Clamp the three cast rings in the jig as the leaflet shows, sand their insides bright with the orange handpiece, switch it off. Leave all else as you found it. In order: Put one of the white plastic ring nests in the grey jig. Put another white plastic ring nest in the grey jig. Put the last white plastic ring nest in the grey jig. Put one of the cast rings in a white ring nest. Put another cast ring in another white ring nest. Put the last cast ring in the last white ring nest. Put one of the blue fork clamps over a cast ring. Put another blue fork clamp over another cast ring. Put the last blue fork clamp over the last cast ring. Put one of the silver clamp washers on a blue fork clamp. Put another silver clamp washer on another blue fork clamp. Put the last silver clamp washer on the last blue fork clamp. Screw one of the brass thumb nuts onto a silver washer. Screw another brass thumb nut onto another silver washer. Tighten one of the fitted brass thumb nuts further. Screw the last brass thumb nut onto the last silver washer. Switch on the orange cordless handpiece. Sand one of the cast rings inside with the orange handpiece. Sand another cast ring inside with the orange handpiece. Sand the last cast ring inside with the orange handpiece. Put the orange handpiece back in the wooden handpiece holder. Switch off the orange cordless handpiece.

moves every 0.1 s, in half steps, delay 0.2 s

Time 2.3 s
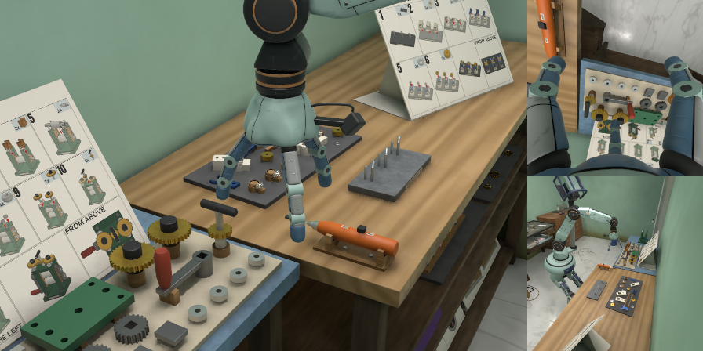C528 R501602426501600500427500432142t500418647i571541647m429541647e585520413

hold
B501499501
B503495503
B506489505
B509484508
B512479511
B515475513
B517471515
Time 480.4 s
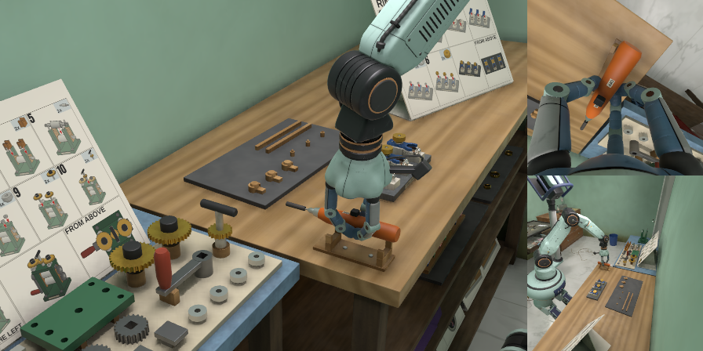C528 R530632455502599515446514417012t500469646i505503643m496503645e589513473

hold
hold
hold
hold
hold
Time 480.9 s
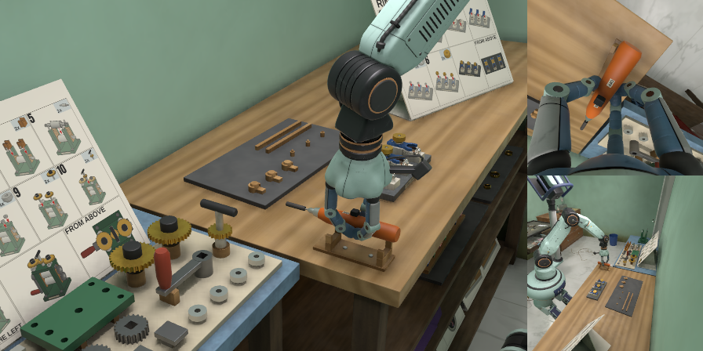C528 R530632455502599515446514417012t500469646i505503643m496503645e589513473

hold
hold
hold
hold
hold
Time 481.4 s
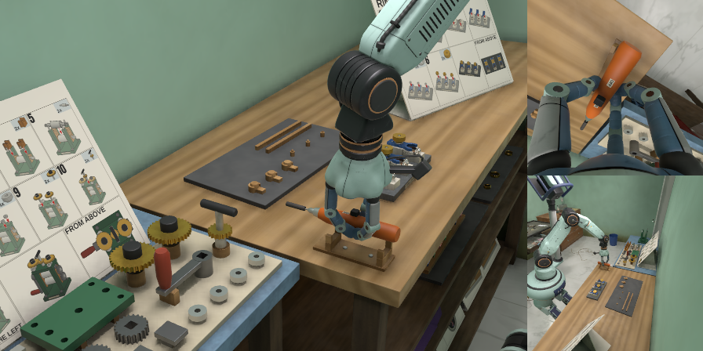C528 R530632455502599515446514417012t500469646i505503643m496503645e589513473

hold
hold
hold
hold
hold
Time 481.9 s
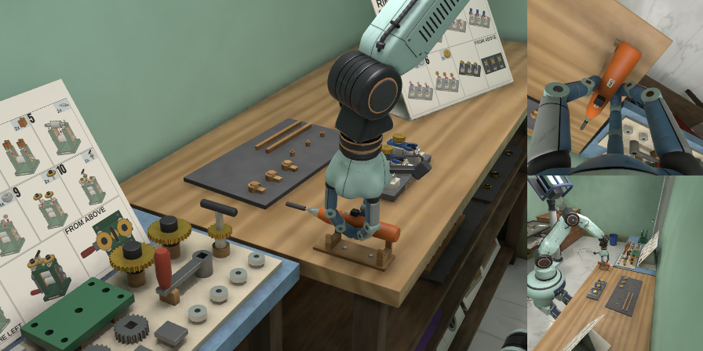C528 R530632455502599515446514417012t500469646i505503643m496503645e589513473

hold
hold
hold
hold
hold
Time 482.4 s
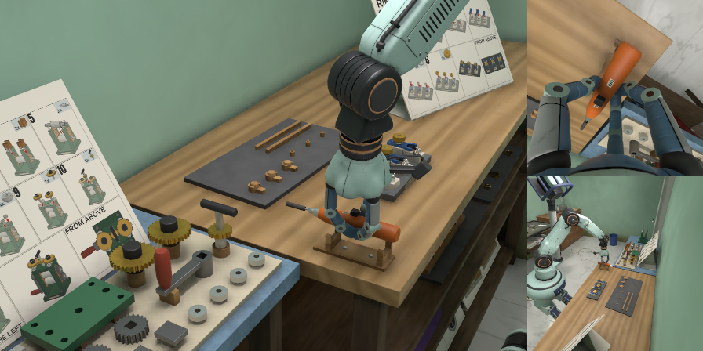C528 R530632455502599515446514417012t500469646i505503643m496503645e589513473

hold
hold
hold
hold
hold
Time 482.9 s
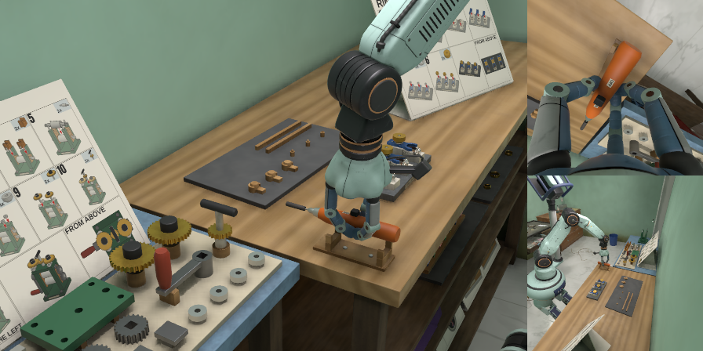C528 R530632455502599515446514417012t500469646i505503643m496503645e589513473

hold
hold
hold
hold
hold
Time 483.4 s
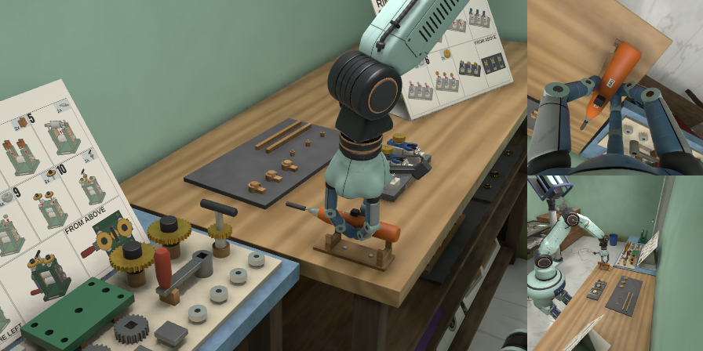C528 R530632455502599515446514417012t500469646i505503643m496503645e589513473

hold
hold
R500514500502498502500
R500528500502498504500
R500528500
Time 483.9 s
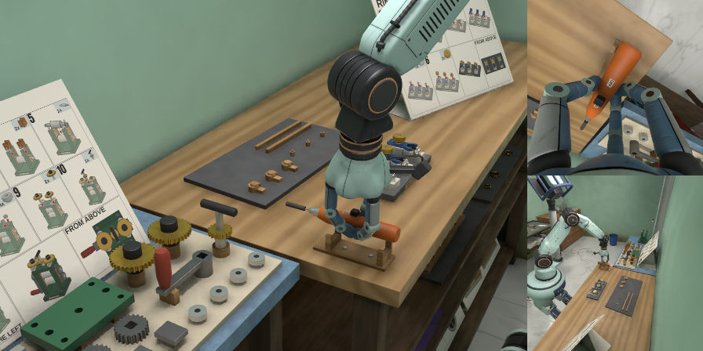C528 R530632455502599515446514417012t500469646i505503643m496503645e589513473

R502522500
R500516500
R500510500
hold
R500504500
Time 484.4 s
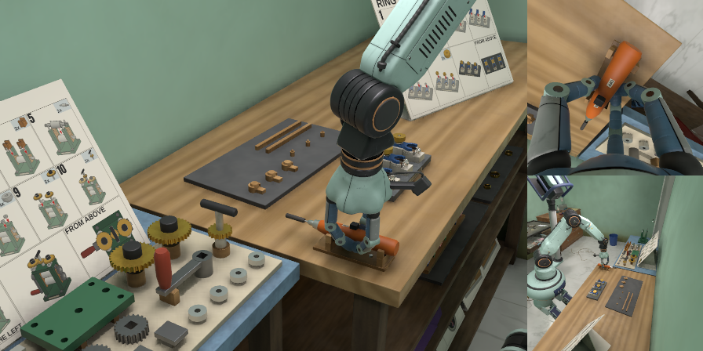C528 R530638455500599516446514417012t500469646i505503643m496503645e587515472

hold
hold
R500500500
hold
hold
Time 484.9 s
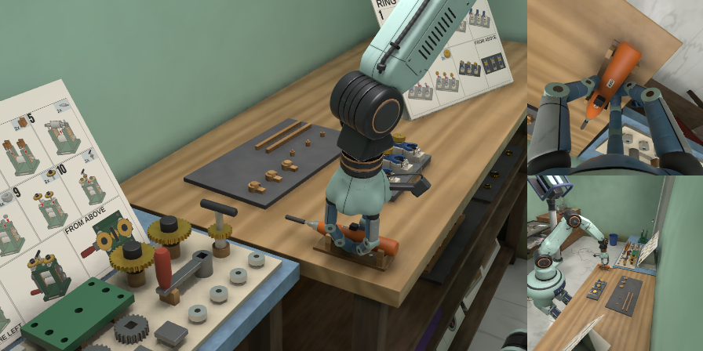C528 R530638455500599516446514417012t500469646i505503643m496503645e587515471

hold
R500500500
hold
Ri470482471m532480466
Ri471482471m531480466
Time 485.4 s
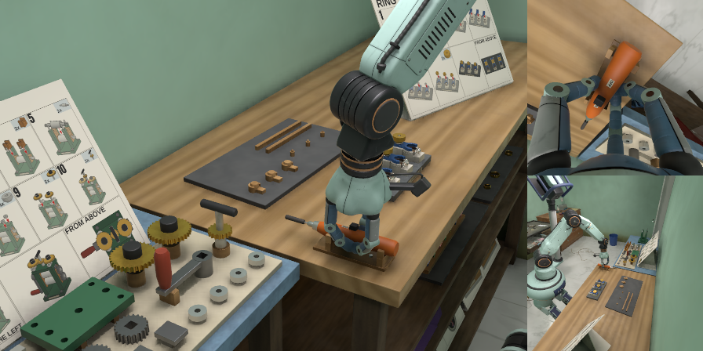C528 R530638455500599516446514417012t500469646i505503643m496503645e587515472

Rt500526488i476485478m526483474
Rt500511497i492494493m509493492
Rt500499500i504500500m496500500
Rt500497500i506501500m494501500
Rt500496500i508502501m492502501
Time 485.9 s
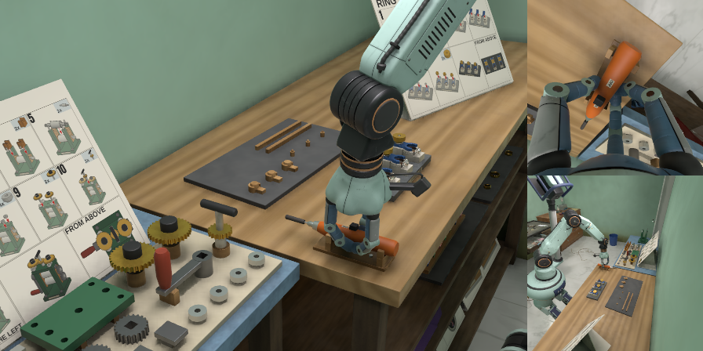C528 R530638455500599516446514417013t500469646i506503643m496503645e587515472

Rt500489500i522511503m477511502
Rt500489500i521512503m474514501
Rt500496500i514509502m483510501
R500496500t500504500i505504501m494504500
R500472500t500508500
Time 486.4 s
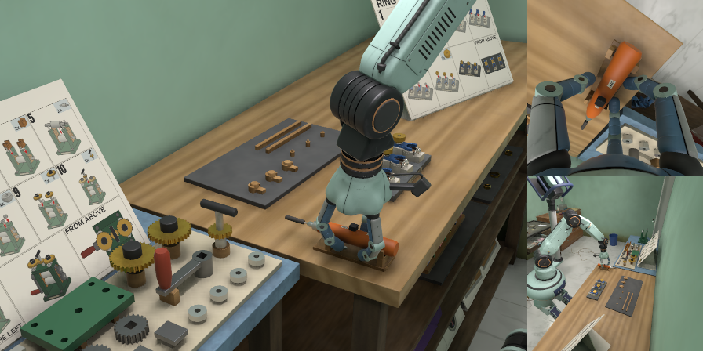C528 R530638455500599516446514417049t500457646i525512645m476513646e587515472

R500446504t500501500i498500500m502499500
R493442525490500501500t500511498i485492495m516491495
R485452550480498500500t500502500i498499500m502499500
R484466556478498500500t500514497i487493495m514492495
R487478546482498500500t500499501i508505502m493505502
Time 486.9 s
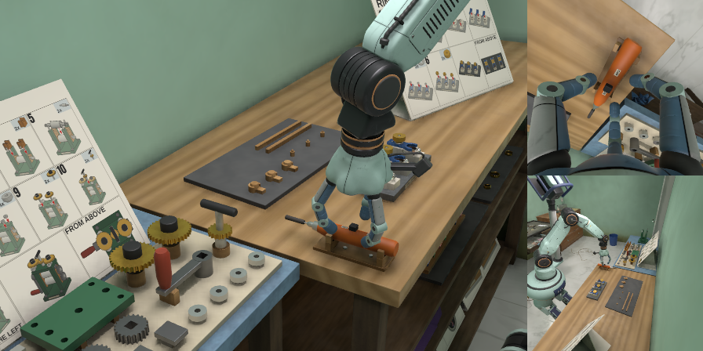C528 R530629457500599514446511416048t500463646i526514645m474514646e591511475

R493490527490498499500
hold
hold
Ri501501501
hold
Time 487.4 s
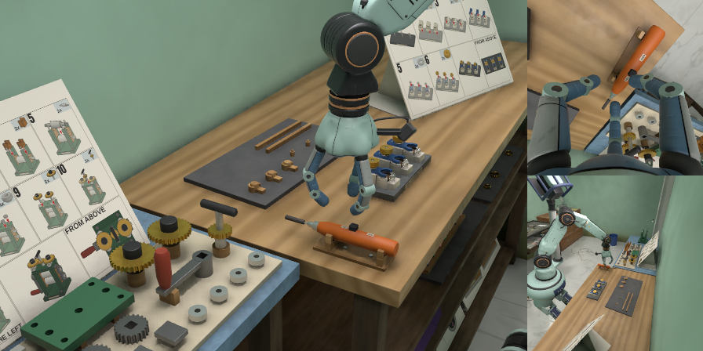C528 R527624466500600500448500415047t500467646i527515646m473515646e594508483

R498514498500502500500
R496530496
R496530496
R500520498
R504512500
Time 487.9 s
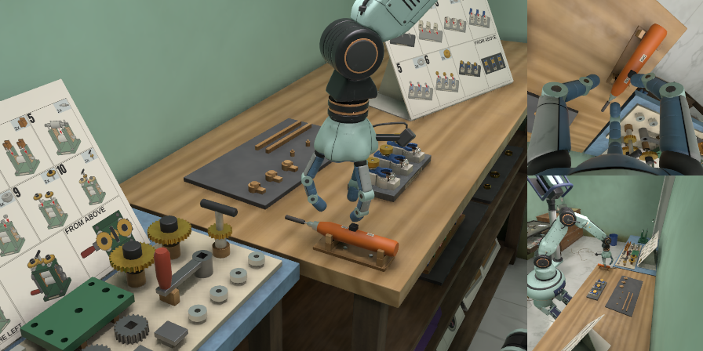C528 R526627466500600500447500415051t500466646i529517647m471517646e592509482

R504510498500500500500
R508510495
R512508495i503502502
R512508495i505502503
R511508493i507502503
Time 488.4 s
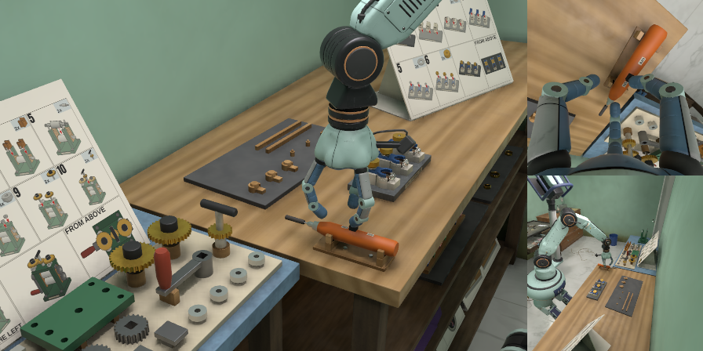C528 R527629465500600499447499415049t500466646i525516645m471517646e592510482

R510508495i508503503
R506508497i510503504
R504502498i510503504
R502496500t500496500i514505504m496502500
R496468504t500484500i525513501m486508500
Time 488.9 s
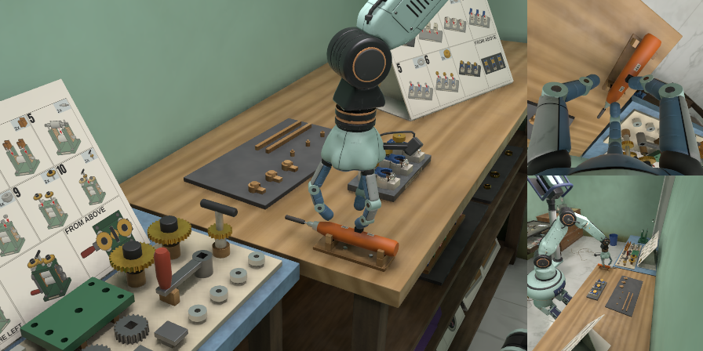C528 R529629463500600499447499415049t500466646i526516645m471517646e593509482

R491434509t500479500i531517498m481511500
R489414511i514509498
R489414511i500501499
R491442509
R496478504i495498500
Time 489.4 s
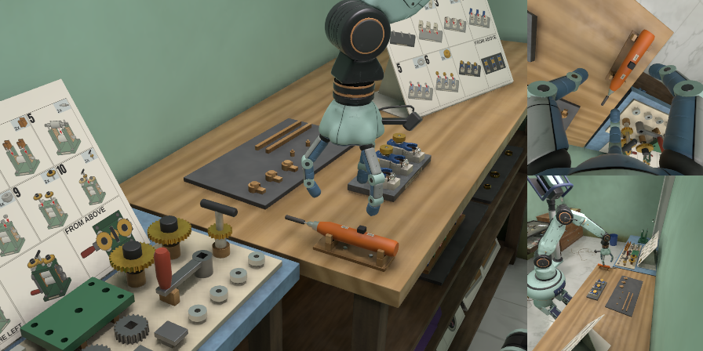C528 R528616465500600500447500415097t500447646i555531647m454526647e598505483

hold
R500500498
hold
R500500500
hold
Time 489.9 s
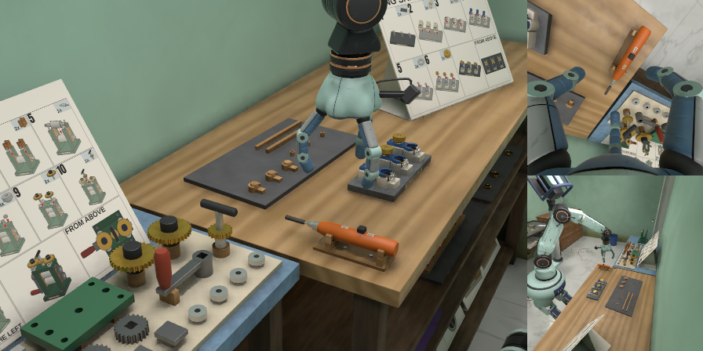C528 R527609466500600500447500415096t500444646i549528647m451528646e601503484

hold
hold
hold
hold
hold
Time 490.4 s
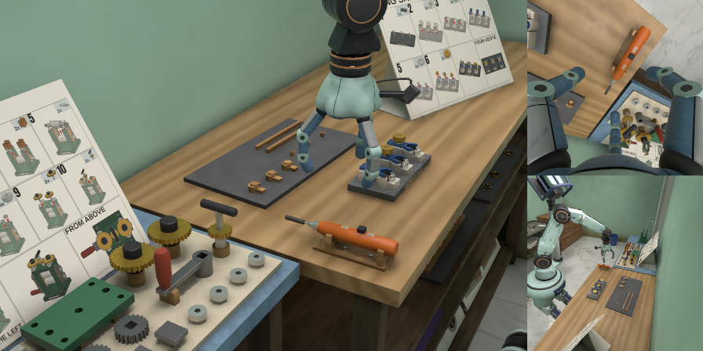C528 R527609466500600500447500415096t500444646i549528647m451528646e601503484

hold
hold
hold
hold
hold
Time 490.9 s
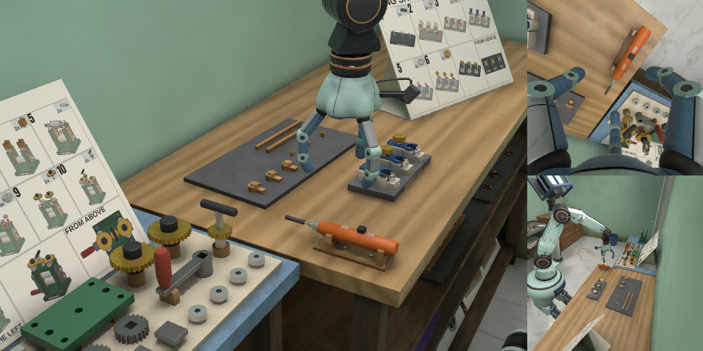C528 R527609466500600500447500415096t500444646i549528647m451528646e601503484

done
